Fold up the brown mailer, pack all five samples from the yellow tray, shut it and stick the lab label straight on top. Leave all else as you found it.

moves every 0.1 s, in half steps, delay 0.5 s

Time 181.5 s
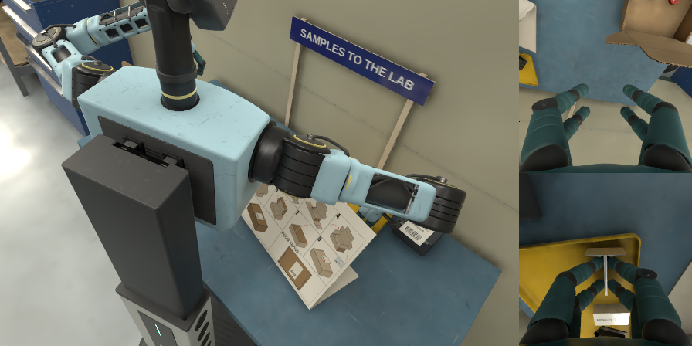C547 R600733412493599508422500437001t519492632i519508632m481509631r481492632e593627351 L454647488513596525414498550046t518531631i519469631m481469631r481531631e376619459

R499436498
R497400499500504500500
R499380498500508500500
R499370498503520501500
R499370498504532500500
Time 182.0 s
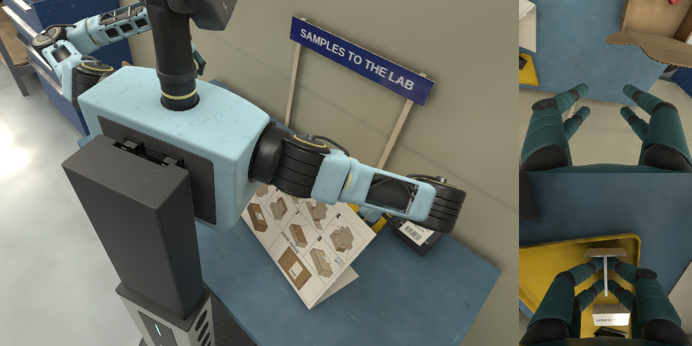C547 R600733412493599508422500437000t519493631i519507631m481508631r481493631e593627350 L454647488512596525414498550046t518531631i519469631m481469631r481531631e376619459

R497372499507542501500
R497372499507544501500
R497372499506546504500
R494372501506546504500
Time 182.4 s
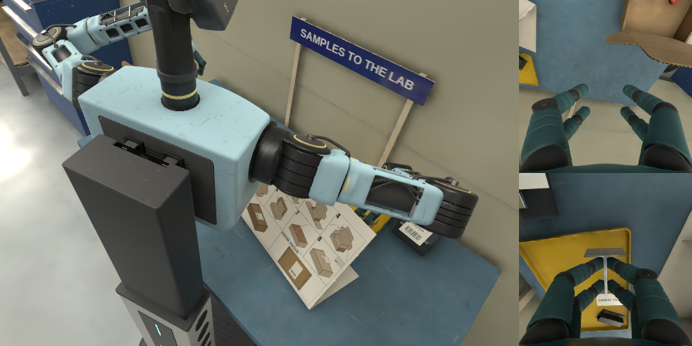C547 R600716412494599509421500439000t519492631i519507631m481508631r481493631e593619342 L454647488512596525414498550046t518531631i519469631m481469631r481531631e376619459

R484376508506546504500
R472380515507546501500
R453390528507546501500
R437402540507546501500
